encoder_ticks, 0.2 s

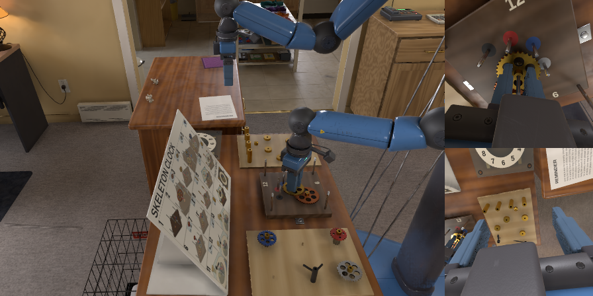R joints 4 34 81 0 -115 -4, 614 -254 275, 0 0 -100, 0 -100 0, 94. L joints -26 5 82 0 -87 -12, 428 49 48, 0 0 -100, -61 -79 0, 20. Torso joints 818. Base. Camera 644 834 752, 0 -81 -58, -100 2 -2
2094,2429,2970,2048,745,2002,94,1756,2107,2981,2046,1057,1913,20,818,0,0,2048

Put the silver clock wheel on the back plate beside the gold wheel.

2094,2429,2970,2048,744,2002,94,1756,2105,3008,2046,1032,1913,20,818,0,0,2048
